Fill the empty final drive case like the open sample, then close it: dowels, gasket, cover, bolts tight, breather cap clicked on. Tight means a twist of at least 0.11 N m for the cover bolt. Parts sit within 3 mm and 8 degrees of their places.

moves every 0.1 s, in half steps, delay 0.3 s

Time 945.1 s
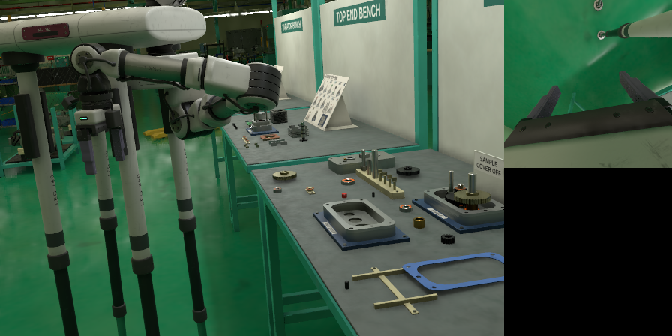C514 R412562532500600500525500597110e500526537

hold
hold
hold
hold
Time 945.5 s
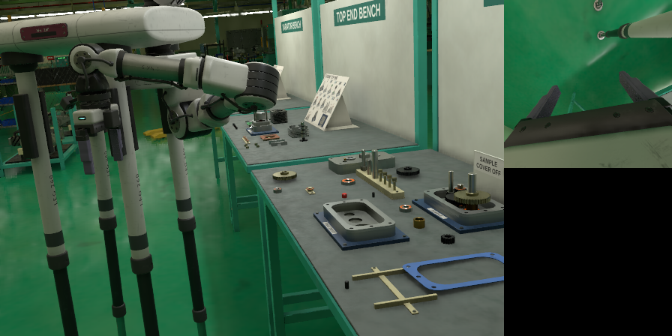C514 R412562532500600500525500597110e499526537

B494503500
B484508500
B479511500
B484508500
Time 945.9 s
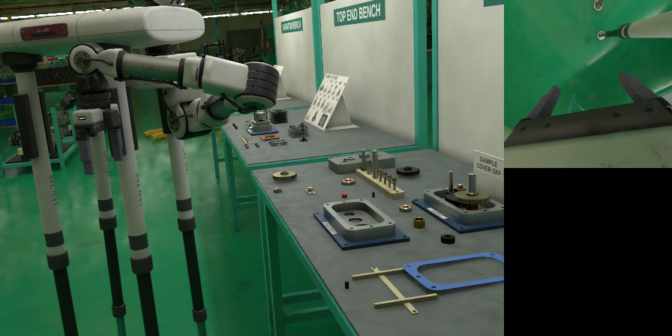C514 R411562532500600500525500597110e498526538

hold
hold
hold
hold
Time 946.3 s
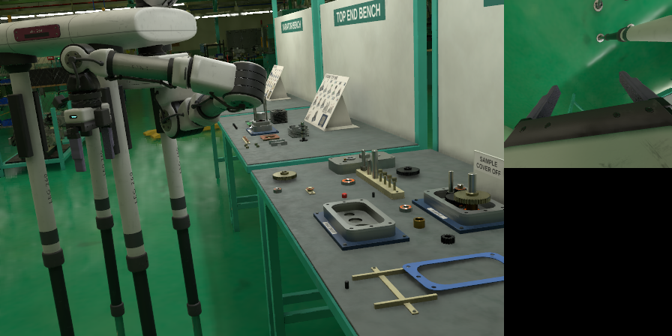C514 R405562538501600500525500597110e493526543

hold
hold
hold
B493503500
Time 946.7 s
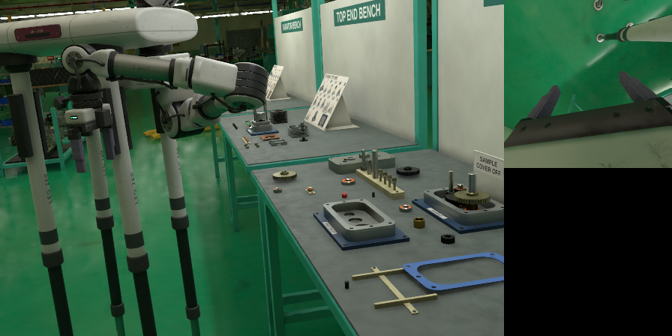C514 R406562537500600500525500597110e493526542

B483507500
B478509500
B484507500
hold
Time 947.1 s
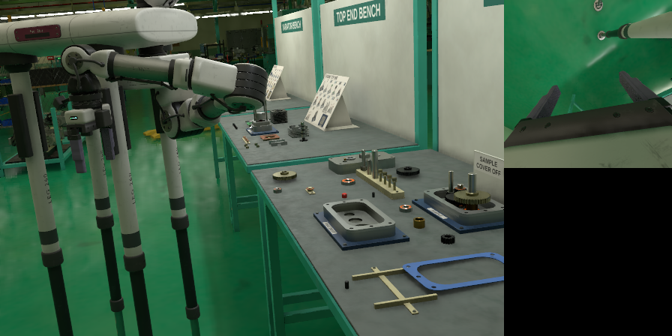C514 R404562539500600500525500597110e491526544

hold
hold
hold
hold
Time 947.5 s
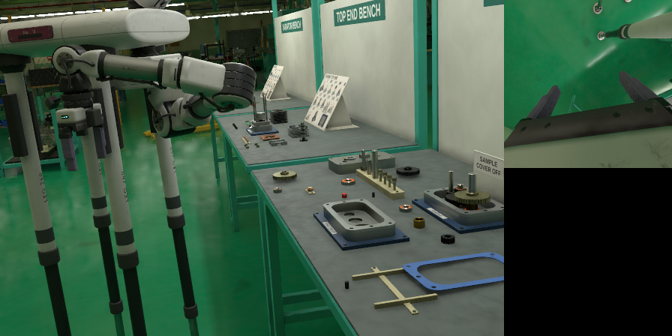C514 R400562542500600500525500597110e487526547

hold
hold
hold
B501499500
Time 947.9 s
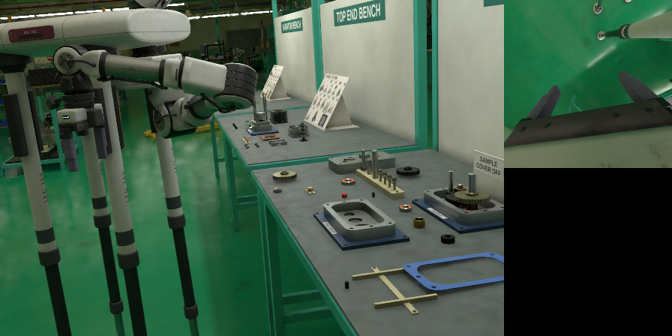C514 R400562542500600500525500597110e487526547

B508497500
B518493500
B521491500
B514494500
hold
